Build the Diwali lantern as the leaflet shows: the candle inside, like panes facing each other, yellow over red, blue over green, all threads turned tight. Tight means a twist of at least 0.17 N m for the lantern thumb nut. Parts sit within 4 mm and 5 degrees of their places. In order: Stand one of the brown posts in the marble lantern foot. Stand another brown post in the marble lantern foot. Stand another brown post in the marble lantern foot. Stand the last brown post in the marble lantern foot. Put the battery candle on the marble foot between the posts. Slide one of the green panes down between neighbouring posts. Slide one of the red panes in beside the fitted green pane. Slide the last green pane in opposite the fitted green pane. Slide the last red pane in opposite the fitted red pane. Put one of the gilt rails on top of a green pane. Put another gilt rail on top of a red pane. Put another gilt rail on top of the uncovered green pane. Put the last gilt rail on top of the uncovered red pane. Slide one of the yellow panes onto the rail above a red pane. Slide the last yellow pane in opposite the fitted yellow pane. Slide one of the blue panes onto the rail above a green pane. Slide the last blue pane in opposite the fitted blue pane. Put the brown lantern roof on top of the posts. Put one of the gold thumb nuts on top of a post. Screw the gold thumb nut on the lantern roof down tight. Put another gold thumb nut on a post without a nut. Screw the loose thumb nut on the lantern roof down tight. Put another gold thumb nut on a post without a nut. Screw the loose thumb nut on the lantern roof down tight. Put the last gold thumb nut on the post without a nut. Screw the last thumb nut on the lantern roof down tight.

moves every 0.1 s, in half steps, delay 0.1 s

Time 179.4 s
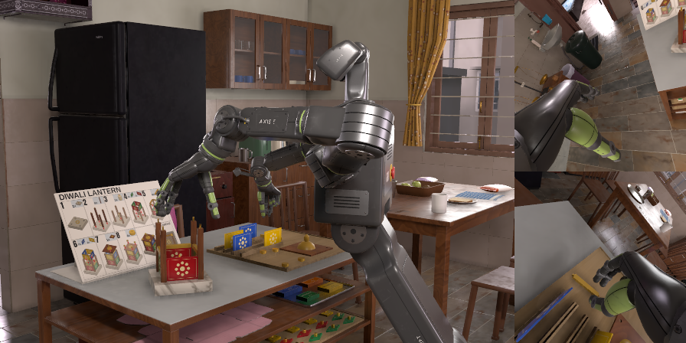C507 R509619829499600499542501591022t515528625i523565626m506565625r490540566l478539559e562544769 L464566566500600500595500469096t515512623i521394624m504394625r487393622l472396602e546518511

R512564521
R500540503502502501500
R500514497
R500500497
hold
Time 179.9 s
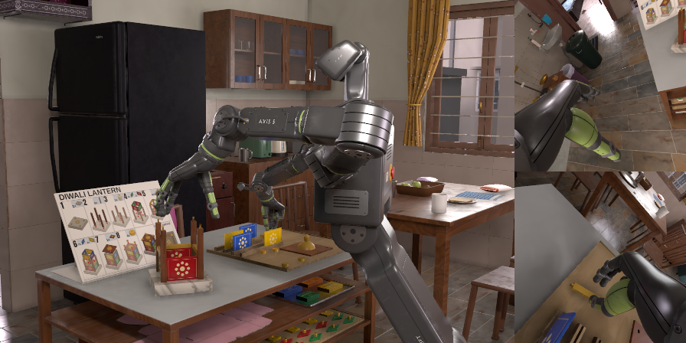C507 R513633836498600500551501586022t515528625i523565626m506565625r490540566l478539559e553554766 L463566566500600500595500469096t515512623i521394624m504394625r487393622l472396602e546518511

hold
hold
hold
R500498497
hold
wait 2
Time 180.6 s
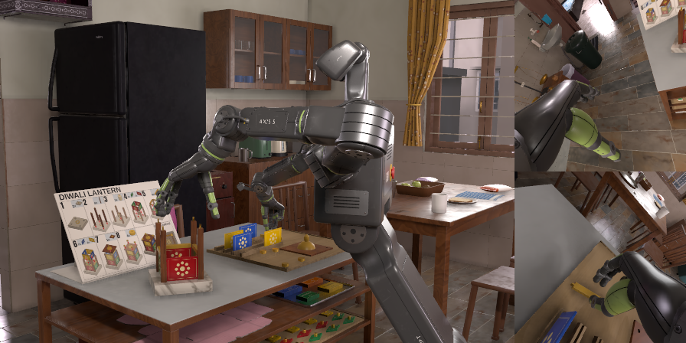C507 R512633835498600500551501586022t515528625i523565626m506565625r490540566l478539559e553554766 L463566566500600500595500469096t515512623i521394624m504394625r487393622l472396602e546518511

R501508498
R502518497
R501524498
R500524500500500500500
R501524498
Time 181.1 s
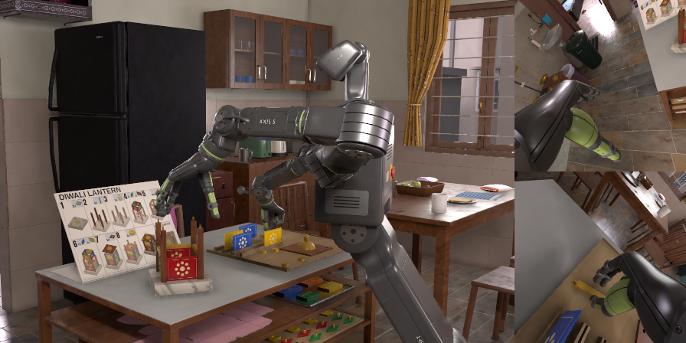C507 R512638835498600500551501586022t515528625i523565626m506565625r490540566l478539559e551556765 L463566566500600500595500469096t515512623i521394624m504394625r487393622l472396602e546518511

R501522498
R501512498
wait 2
Ri501500499
Rt500505500i501493500m500495500
Ri500494500
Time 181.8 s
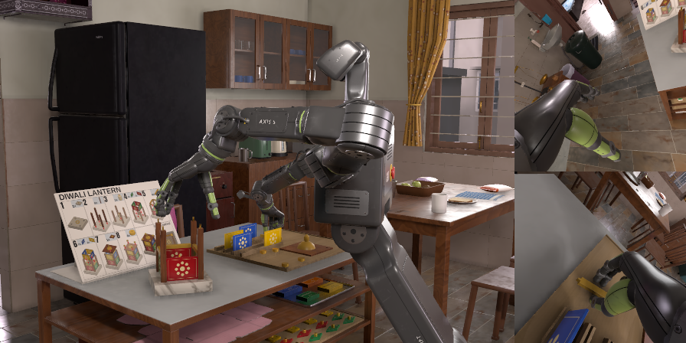C507 R513641835499600500551501586022t515528624i523565626m506565625r490540566l478539559e549560763 L463566566500600500595500469096t515512623i521394624m504394625r487393622l472396602e546518511

Rt500505500m500495500
Rt500506500i499493500m500495500
Rt500505500i500493500m500495500
Rt500506500i500493500m500495500
R501504498t500504498i500496498m500499499
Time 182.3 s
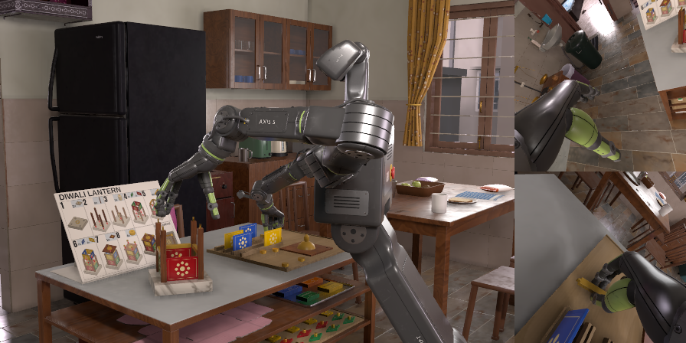C507 R512641835499600500551501586010t515533625i524558627m506558626r490540566l478539559e549560763 L463566566500600500595500469096t515512623i521394624m504394625r487393622l472396602e546518511

Rt501509497i499495498m500497498r500501499l501500499
R500502497t501511496i499495497r500500497l501500497
R501484498m500496498
R501460498t501511497i498494498r500500497
R503426500m499495498r500500497l501501497e532440521
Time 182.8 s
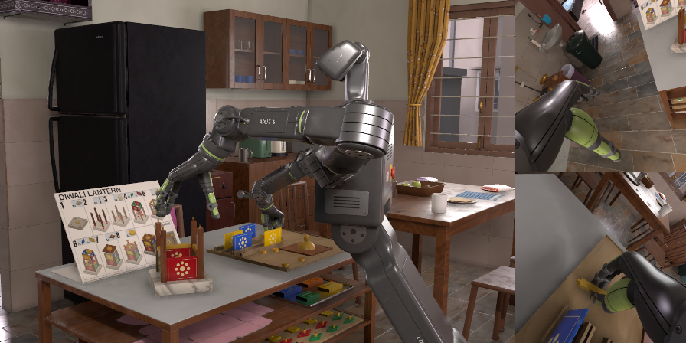C507 R512640835499600500551501586008t515534624i524556626m507558625r491540563l479539557e550559764 L463566566500600500595500469096t515512623i521394624m504394625r487393622l472396602e546518511

R502400497e541432522
R496382482500498500500r499500497e549430521
R485380462500496500500t502510497r499500497l500500498
R472400433500490500500
R460426405500486500500
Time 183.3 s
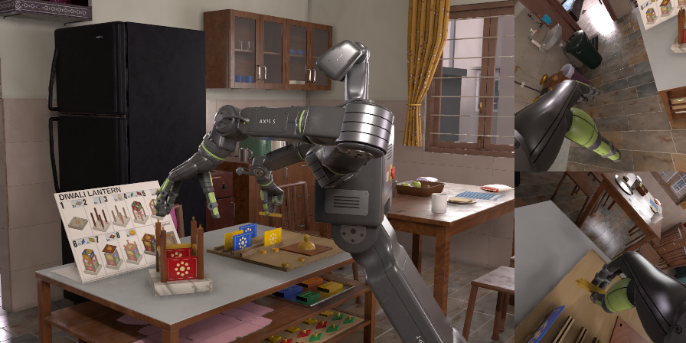C507 R511614832498600501549500587008t515534625i524557626m506558625r490540559l479540554e561542769 L464566566500600500595500469096t515512623i521394624m504394625r487393622l472396602e546518511

R452442389500484500500r500501498l500501499
R448450384498484499500
R448456384498484499500e485478497
R446460380500484500500r500501499l500501499
R446464380500482500500
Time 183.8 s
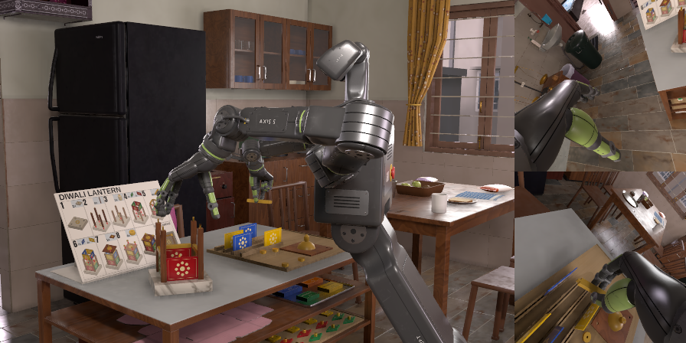C507 R499598803498600501536500593008t515534625i524557626m506557625r490541557l479541552e565535770 L464566566500600500595500469096t515512623i521394624m504394625r487393622l472396602e546518511

R446466380498482499500
R448468378498482499500m500496498r500502499e440480484
R448472378498482499500e434478479
R448474378498484499500e432480475
R448476378498484499500e425480468
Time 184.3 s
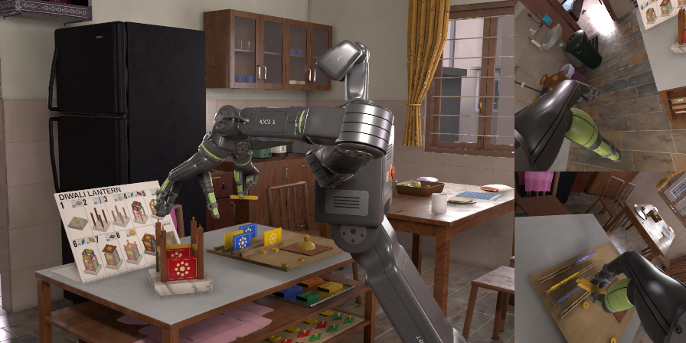C507 R485589771498600502521499598008t515534625i524557626m506557625r490543556l478542551e553530767 L463566566500600500595500469096t515512623i521394624m504394625r487393622l472396602e546518511

R448480378500482500500e420468457
R448484378500482500500e418456446
R448484381500482500500e418456436
R448488381500482500500
R449492379500482500500
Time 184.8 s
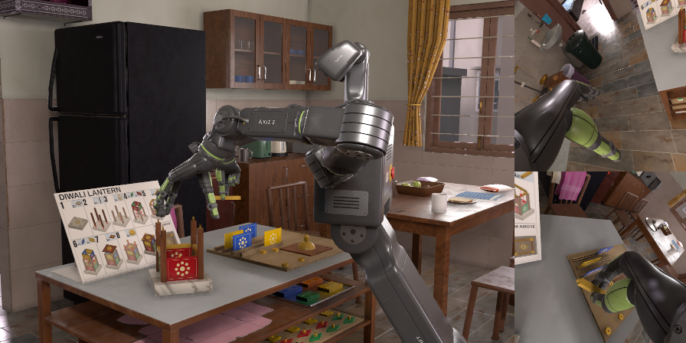C507 R470584737499600502504498600008t515534625i524557626m506557625r490543556l478542551e531521753 L463566566500600500595500469096t515512623i521394624m504394625r487393622l472396602e546518511

R449496379498484499500
R449498379499482502500
R449500379499482502500
R449504379500482500500
R450506382500482500500e448508398
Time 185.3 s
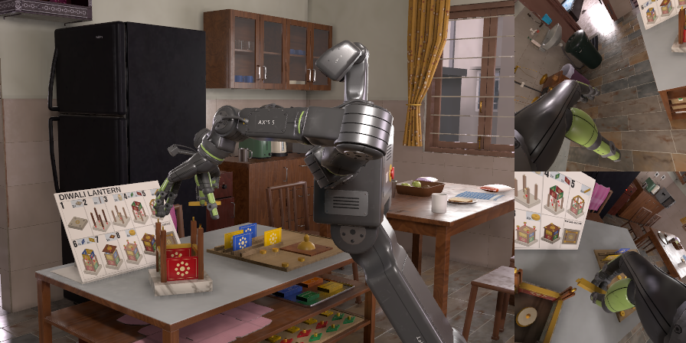C507 R455584704499600502488498599008t515534625i524557626m506557625r490543556l478542551e511522732 L463566566500600500595500469096t515512623i521394624m504394625r487393622l472396602e546518511

R452510386499484502500e456510397
R457512400499484502500e465524408
R472524433e478542442
R489532470500496503500e487548473
R499522494500498503500e496530495
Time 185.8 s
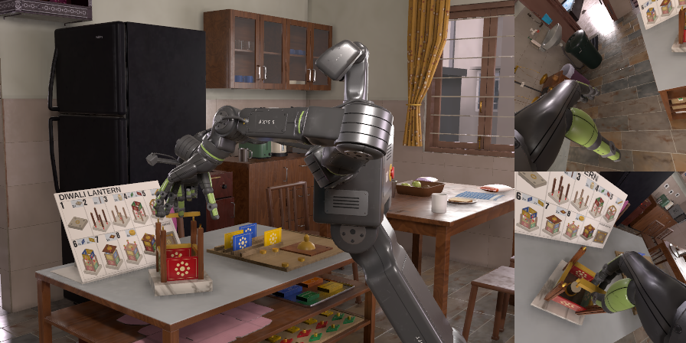C507 R443588675500600502475498597008t515534625i524557626m506557625r490543556l478542551e500528707 L463566566500600500595500469096t515512623i521394624m504394625r487393622l472396602e546518511

hold
hold
hold
hold
hold
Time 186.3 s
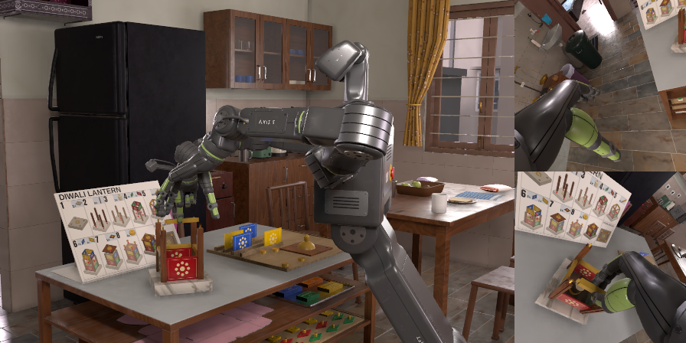C507 R443591674499600502474498596008t515534625i524557626m506557625r490543556l478542551e499532707 L463566566500600500595500469096t515512623i521394624m504394625r487393622l472396602e546518511

R502498504
R504498505
hold
hold
hold
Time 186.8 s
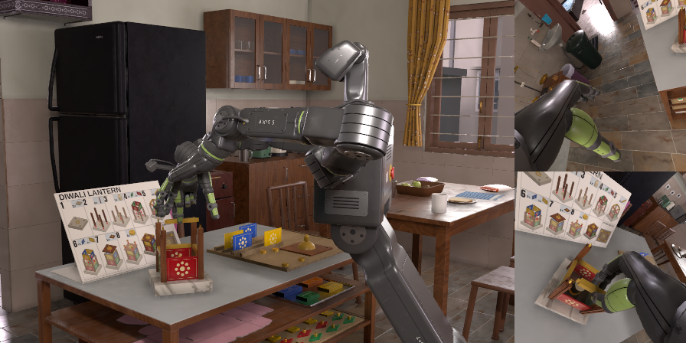C507 R443591675499600502474497596008t515534625i524557626m506557625r490543556l478542551e499532707 L463566566500600500595500469096t515512623i521394624m504394625r487393622l472396602e546518511

R503508500502500501500
R503518500504500501500e497522493
R503522500504500501500e496532492
R503518500e496526492
R503516502502500501500
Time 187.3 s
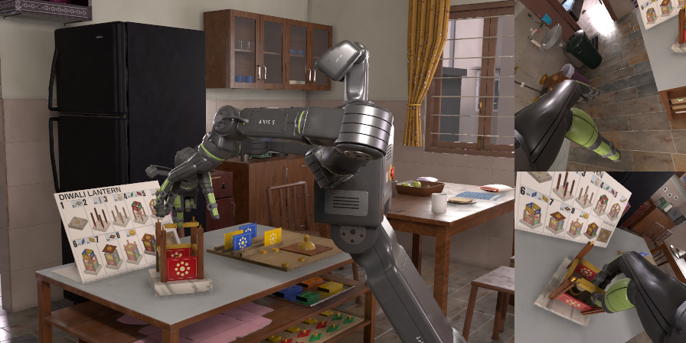C507 R443595675498600505474495596008t515534625i524557626m506557625r490543556l478542551e499536706 L463566566500600500595500469096t515512623i521394624m504394625r487393622l472396602e546518511

R503512502
hold
hold
hold
R502516501t500509498m500497499e498520496
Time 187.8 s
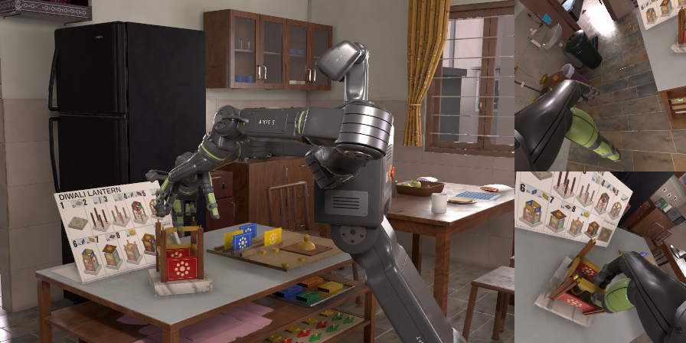C507 R443597675498600505474494596008t515534625i524557626m506557625r490543556l478542551e499538706 L463566566500600500595500469096t515512623i521394624m504394625r487393622l472396602e546518511

R502532501t500508498r499500501l500500501e497542493
R504546501502502501500i500495498
R503548502t501507498m500497499r500499502l501499502e500540490
R502546501502500501500r500499502e501544488
R503538500i499496499e505540494
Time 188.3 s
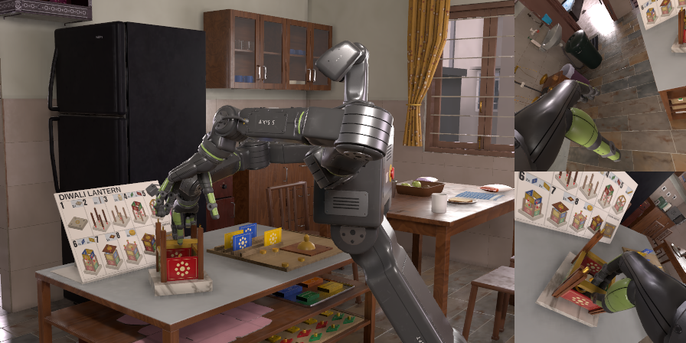C507 R443608675498600506475493597008t514534625i524556626m507558626r490542557l478541552e499547705 L463566566500600500595500469096t515512623i521394624m504394625r487393622l472396602e546518511

R504532501r500500501l500500501e501528491
R503528502t501507498r500500501e502518494
R502522501l500500501e502514494
R502514501r500500501e502516494
hold
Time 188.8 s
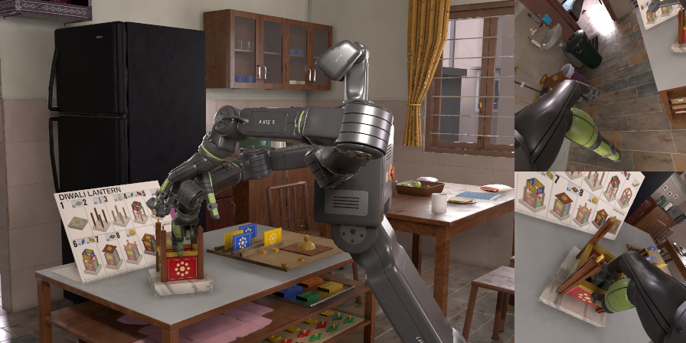C507 R442616675498600506475493597008t514534625i524556626m507558626r490542559l478541554e499554704 L463566566500600500595500469096t515512623i521394624m504394625r487393622l472396602e546518511

R504500501
Rt502506499
hold
Rt501505499i499497499m500498499
R502496501t500502500i500499500m500499500
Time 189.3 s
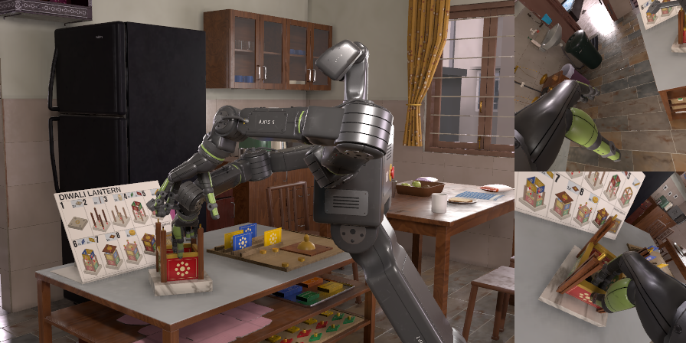C507 R443616675498600507475493596009t515533625i524556626m507558626r490542560l478541554e500556704 L463566566500600500595500469096t515512623i521394624m504394625r487393622l472396602e546518511

Rt499499500i500501500m500501500
Rt500497500i500503500m500504500
Rt500495500i500505500m500506500
Rt500494499i500509499m500507500r500500502l500500502
Rt500498499i500506499m500504499r500500503
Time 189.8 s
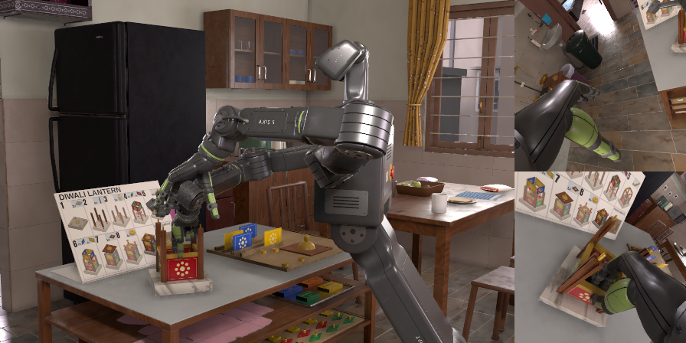C507 R442616675498600507475493597017t515530625i524560626m507562626r490542560l478541554e500555704 L463566566500600500595500469096t515512623i521394624m504394625r487393622l472396602e546518511

Rl500500503
Rr500500502
Rr500500502
R503494502l500500501
R503476502r500500502
R502454501r500499501
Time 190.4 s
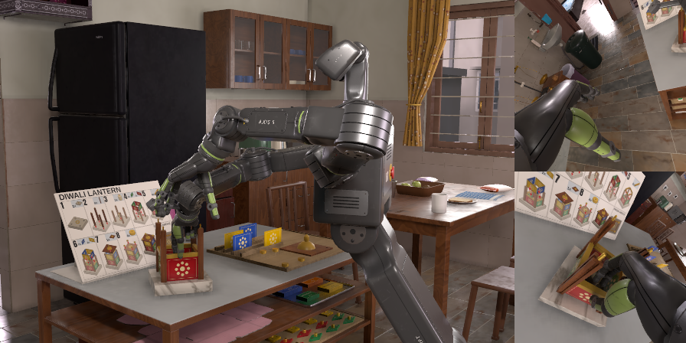C507 R443616675498600507475493596022t515528624i524565625m507565625r490542564l478541558e500555704 L463566566500600500595500469096t515512623i521394624m504394625r487393622l472396602e546518511

R502422501r500499501l501499501
R505400506r500499501
R515402523500498500500e501432533
R530420547500494500500l500499501e512418558
R547448581498490499500e530418591
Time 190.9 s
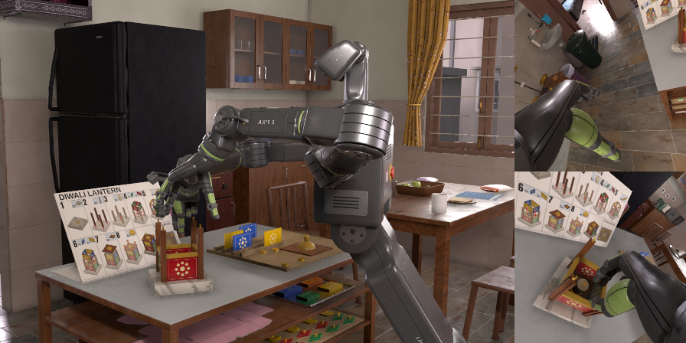C507 R444596676497600506474493596022t515528624i524565625m507565625r490540566l479540559e499544709 L463566566500600500595500469096t515512623i521394624m504394625r487393622l472396602e546518511

R561474603497486498500e548444614
R568490614498484496500e562476619
R568492614500484497500e576482617
R568496614498484499500
R568500611498486499500
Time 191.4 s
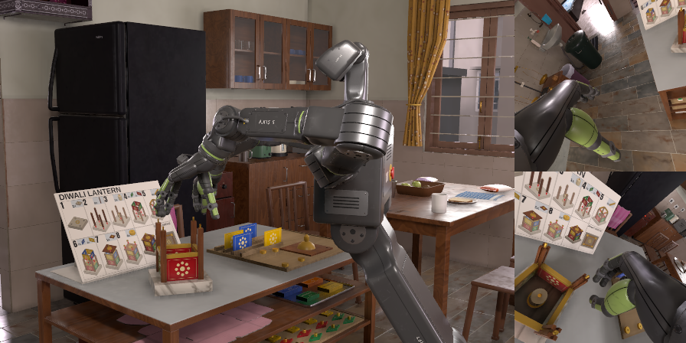C507 R459588703497600505461494592022t515528624i524565625m507565625r490540566l478539560e514531739 L463566566500600500595500469096t515512623i521394624m504394625r487393622l472396602e546518511

R568506611500486497500
R568510611500484497500e619506584
R568514611497484498500e630506572
R566518610498486499500e635512558
R566524610498486499500e640520545
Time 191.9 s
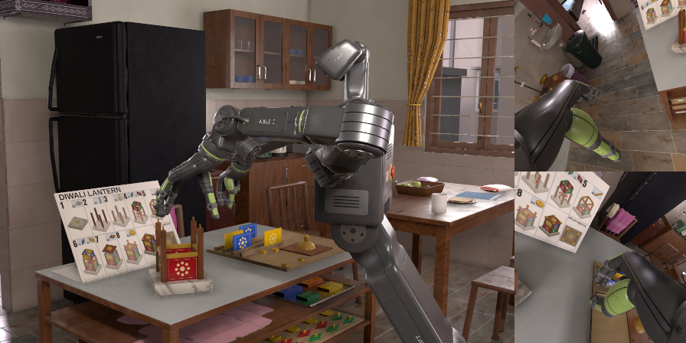C507 R476590733497600503448496585022t515528624i524565625m507565625r490540566l478539560e545532764 L463566566500600500595500469096t515512623i521394624m504394625r487393622l472396602e546518511

R567526608498484499500
R566528607498484499500
R564534606498486499500
R561540606498486499500
R563544605500486500500
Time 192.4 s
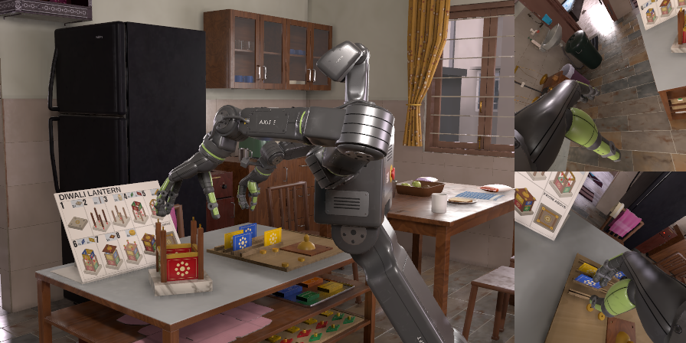C507 R494598763498600501436498577022t515528624i524565625m507565625r490540566l478539560e582539771 L464566566500600500595500469096t515512623i521394624m504394625r487393622l472396602e546519511

R561544603500486500500
R559546602498486499500
R557548595498486499500
R549550585500488500500
R530546554
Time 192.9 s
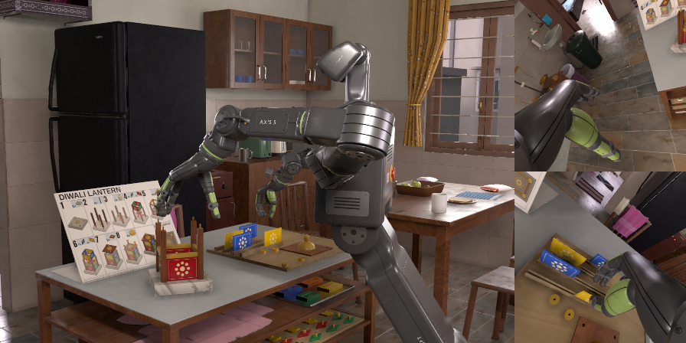C507 R510611791499600500427500568022t515528624i524565625m507565625r490540566l478539560e602543767 L464566566500600500595500469096t515512623i521394624m504394625r487393622l472396602e546519511

R514538522500498500500
R502522504
hold
hold
hold
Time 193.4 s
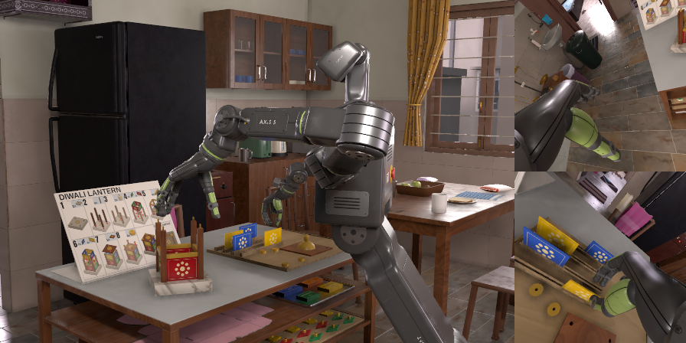C507 R514620798499600500425499566022t515528624i524565625m507565625r490540566l478539560e603543766 L464566566500600500595500469096t515512623i521394624m504394625r487393622l472396602e546519511

hold
hold
R498500499
R497500498
hold
R498498499
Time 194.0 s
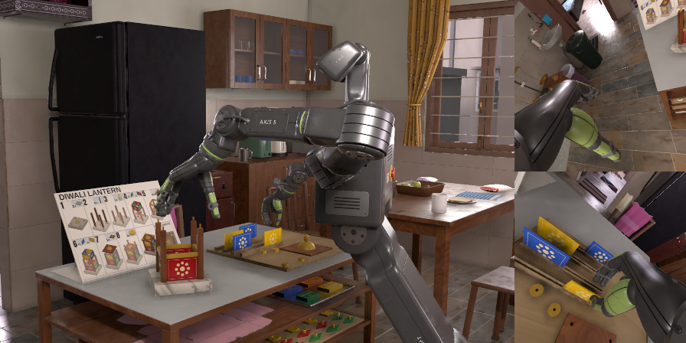C507 R514620798499600500425499566022t515528624i524565625m507565625r490540566l478539560e602543767 L464566566500600500595500469096t515512623i521394624m504394625r487393622l472396602e546519511

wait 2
R500508500t501502500i499499500
R500520500t501504499i499498500m499499500r500500498l501501498
R500526500t500502500i500499500m499500500r500499500l501500500
R500526500t500503500i500499500m500499500r500500498l501500499
R500526500t500500501i500499500m500498500r500500501l500500501
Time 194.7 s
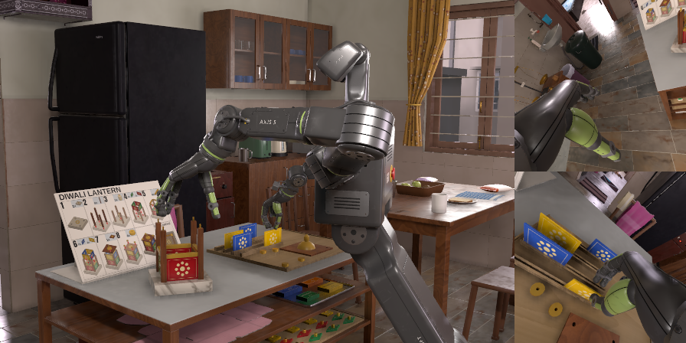C507 R514623798499600500425499566018t515531624i523564625m506565625r490540565l479539559e601543767 L464566566500600500595500469096t515512623i521394624m504394625r487393622l472396602e546519511

R500522500t500502500i500498500m500499500l500501500
R501514498t500499500i500499500m500499500l500500501
hold
hold
hold
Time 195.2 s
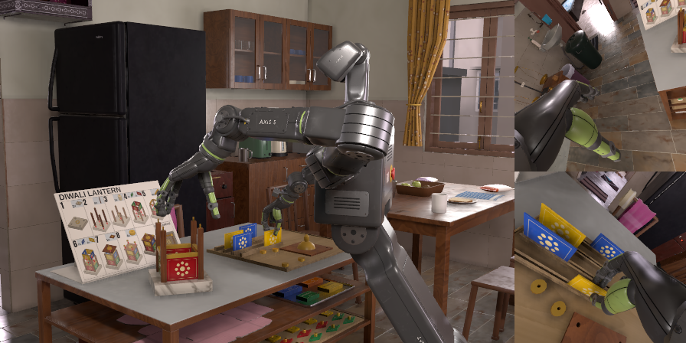C507 R514629798499600500425499566016t515531624i524562625m506563625r490540566l479539560e598543768 L464566566500600500595500469096t515512623i521394624m504394625r487393622l472396602e546519511

Rt500504500i500495500m500496500
hold
Rt500504500i500495500
Rt500504500i500495500m500496500
Rt500504500i500495500m500496501
Rt500504500i500495500
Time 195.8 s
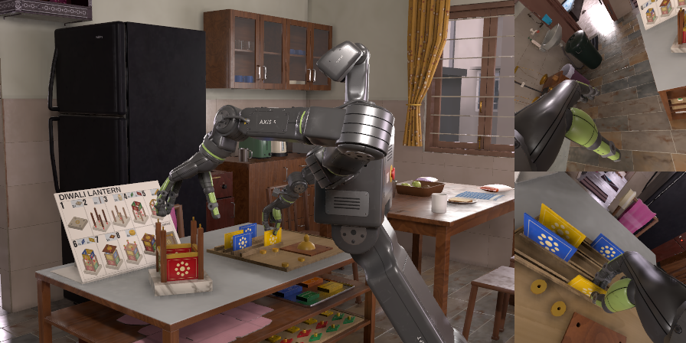C507 R514628798499600500425499566007t515536624i524557625m506559625r490540566l479539560e598543768 L464566566500600500595500469096t515512623i521394624m504394625r487393622l472396602e546519511

Rt500504500i500495500m500495500
Rt500499500i500499500m500494500
Rt500504499i499497499m500498499
Rt501509497i498496498m500498498r500500497l500500498
R500490500t501511496i499496498l501500497
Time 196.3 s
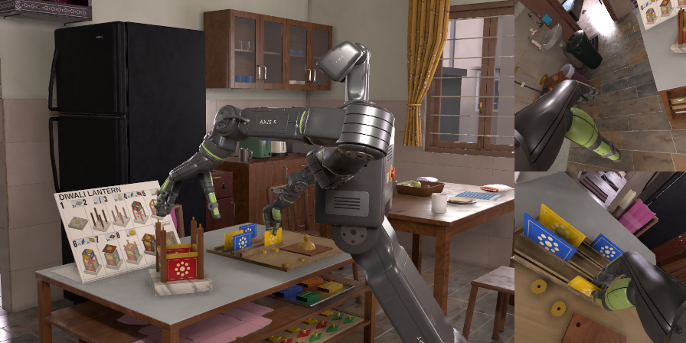C507 R514628798499600500425499566001t515537625i524553626m506553626r490540566l479539560e598543768 L464566566500600500595500469096t515512623i521394624m504394625r487393622l472396602e546519511

R500472500t501510497i499495498m500497498r500500497
R491456491i499494498r500500497l501501497
R480448476500504500500r500500497
R461446452500508500500l500500498
R440450427503512500500r500500497l500500498
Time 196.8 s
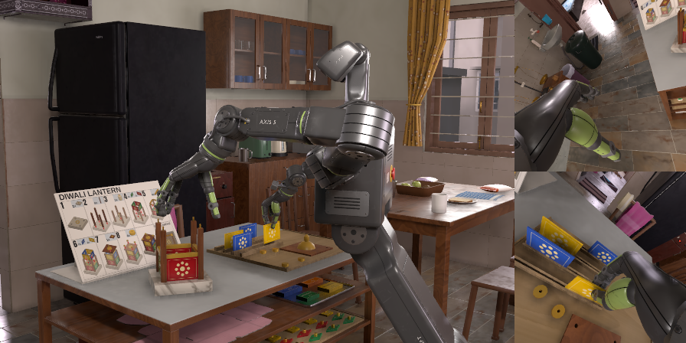C507 R512620796499600500425499567000t515539624i524552626m507554625r490540561l479540555e601543767 L464566566500600500595500469096t515512623i521394624m504394625r487393622l472396602e546519511

R427454410503514500500e438490517
R420454405502516501500r500501497l500501498e417482516 Le502492501
R420454405502516501500
R424454408503516500500
R425456406501516498500r499501499l500501499
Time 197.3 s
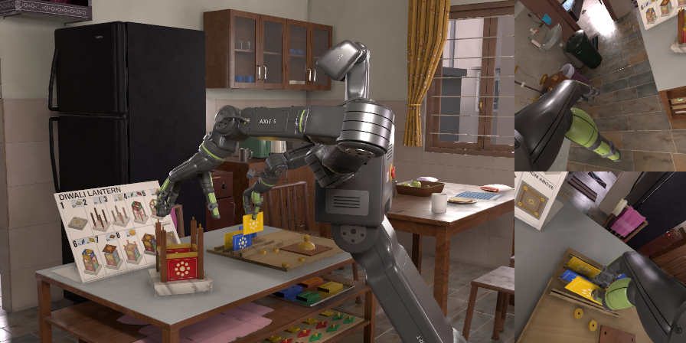C507 R493608773498600502435497576000t515539624i524552626m507554625r490541558l479540553e583540771 L464566566500600500595500469096t515512623i521394624m504394625r487393622l472396602e546518511

R425454406502516501500
R424454408502516501500e376476477
R424454408503516500500r500501499l500501499e371470463
R425454406503516500500e376470453
R425454406502516501500e383476443
